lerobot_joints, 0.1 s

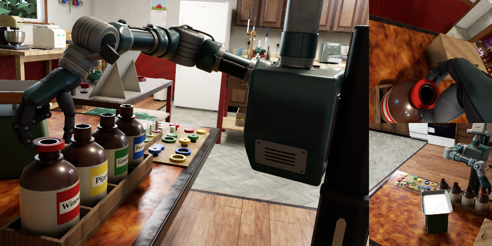R joints 106 -12 -88 77 91 -58 26, 418 349 986, -1 -1 -100, 37 93 -1, 52, tips 15 13 125, 24 81 125, 6 80 125, -10 42 57, -21 41 52. Torso joints 576. Base. Camera -111 764 1202, 47 -84 -25, -86 -50 7
{"j1.pos": 106.1, "j2.pos": -12.3, "j3.pos": -88.4, "j4.pos": 77.5, "j5.pos": 91.2, "j6.pos": -57.8, "j7.pos": 25.9, "grip.pos": 55, "thumb_x.pos": 14.7, "thumb_y.pos": 13.3, "thumb_z.pos": 124.8, "index_x.pos": 23.6, "index_y.pos": 81.1, "index_z.pos": 125.3, "middle_x.pos": 5.9, "middle_y.pos": 80.1, "middle_z.pos": 125.0, "ring_x.pos": -10.0, "ring_y.pos": 42.1, "ring_z.pos": 57.2, "little_x.pos": -21.4, "little_y.pos": 41.1, "little_z.pos": 52.5, "t1.pos": 576.0, "forward.pos": 0.0, "left.pos": 0.0, "turn_left.pos": 0.0}

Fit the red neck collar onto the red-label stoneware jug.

{"j1.pos": 105.0, "j2.pos": -12.2, "j3.pos": -89.4, "j4.pos": 78.3, "j5.pos": 89.8, "j6.pos": -56.8, "j7.pos": 26.8, "grip.pos": 39, "thumb_x.pos": 14.8, "thumb_y.pos": 20.5, "thumb_z.pos": 124.4, "index_x.pos": 23.0, "index_y.pos": 77.2, "index_z.pos": 125.2, "middle_x.pos": 6.0, "middle_y.pos": 77.3, "middle_z.pos": 124.8, "ring_x.pos": -10.5, "ring_y.pos": 41.7, "ring_z.pos": 57.3, "little_x.pos": -20.8, "little_y.pos": 41.0, "little_z.pos": 52.6, "t1.pos": 576.0, "forward.pos": 0.0, "left.pos": -0.1, "turn_left.pos": 0.0}
